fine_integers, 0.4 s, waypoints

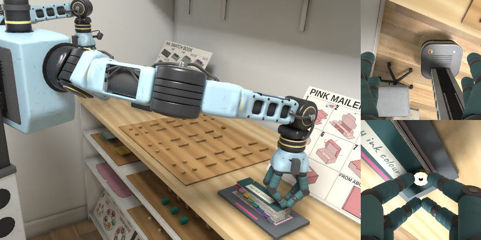R 318 -659 67, -7 -5 -100, 60 -80 0, 14, tips 18 -15 131, 19 15 131, -19 7 128, -19 -6 128. L 416 222 237, 0 0 -100, 0 -100 0, 112, tips 19 66 131, 19 -66 131, -19 -66 131, -19 66 131. Base. Camera -401 -877 538, 74 56 -36, 62 -79 4
31818,-65881,6663,29586,9799,-1212,1379,1822,-1478,13057,1857,1521,13073,-1857,722,12784,-1857,-620,12788,41570,22202,23705,-31409,-11,36,11170,1857,6610,13104,1857,-6607,13105,-1857,-6607,13104,-1857,6614,13101,0,0,0

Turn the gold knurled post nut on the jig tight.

31767,-65852,6655,29587,9805,-1216,1354,1819,-1566,13069,1857,1638,13108,-1857,918,12853,-1857,-833,12856,41570,22192,23707,-31422,-9,36,11170,1857,6610,13104,1857,-6607,13105,-1857,-6607,13105,-1857,6614,13101,-6,-6,-1
